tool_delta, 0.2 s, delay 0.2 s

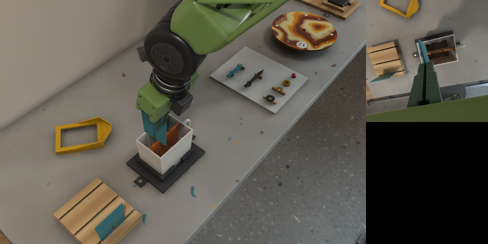R -49 574 488, -20 97 16, 64 0 77, 2. Camera 743, 0 76 65, 100 0 0

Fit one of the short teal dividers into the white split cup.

R497512508500500502498
